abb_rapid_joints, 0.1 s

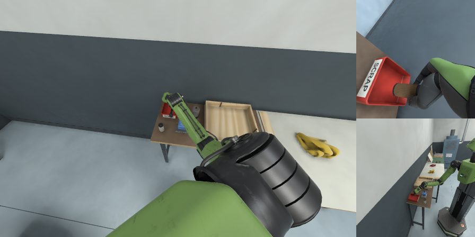R joints 17 16 90 -59 -34, 612 -335 973, 23 -58 -78, 93 38 -1, 16, tips 15 24 124, 15 65 126, 7 44 63, -11 42 56. Torso joints 837. Head -34 54. Camera 110 -41 1582, 48 -33 -81, -57 -82 0
MoveAbsJ [17.3,16.2,90.1,-58.7,-33.5], vmax, fine, tool0;
g_MoveTo 16.1;
Set_thumb [15.4,23.5,124.1];
Set_index [15.5,65.0,125.7];
Set_middle [6.6,44.3,63.4];
Set_ring [-10.7,42.4,56.1];
Set_torso [837.0];
Set_head [-34.4,54.4];

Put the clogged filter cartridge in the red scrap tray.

MoveAbsJ [20.3,14.9,80.4,-51.2,-35.4], vmax, fine, tool0;
g_MoveTo 0.5;
Set_thumb [16.1,38.4,120.5];
Set_index [17.8,48.4,120.7];
Set_ring [-10.7,42.4,56.0];
